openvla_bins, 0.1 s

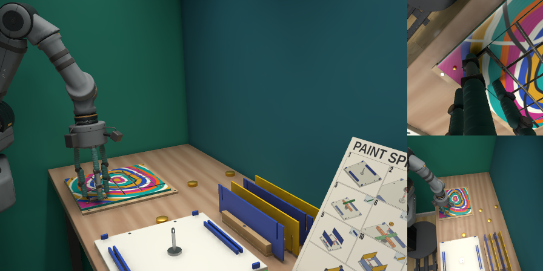R -307 161 1266, 10 98 17, -44 -11 89, 57. Base. Camera 522, -5 -96 -27

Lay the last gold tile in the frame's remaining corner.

128 130 129 128 128 128 109 128 128 128
